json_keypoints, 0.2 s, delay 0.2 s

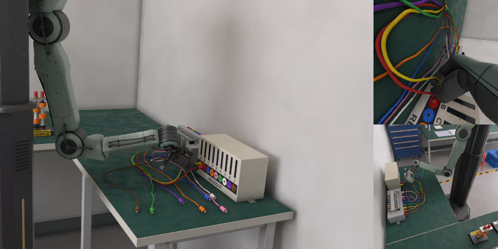R 517 -337 38, 68 -43 -59, 45 88 -12, 0, tips 18 46 147, 26 68 149, 8 53 83, -13 49 76. Base. Camera -918 -1265 663, 80 54 -26, 58 -81 8
{"arm": {"points": [436.0, -284.9, 109.3, 513.0, -345.4, 39.3, 522.0, -327.8, 36.8], "thumb": [18.4, 45.5, 146.8], "index": [25.8, 67.5, 149.2], "middle": [7.8, 53.3, 83.1], "ring": [-13.5, 48.8, 76.2]}, "base": [0.0, 0.0, 0.000]}

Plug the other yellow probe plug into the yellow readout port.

{"arm": {"points": [435.0, -284.2, 110.4, 509.1, -350.2, 41.1, 523.7, -321.9, 37.1], "thumb": [19.6, 32.3, 149.4], "index": [21.3, 74.7, 150.8], "middle": [7.8, 52.8, 88.8], "ring": [-13.5, 48.6, 79.9]}}
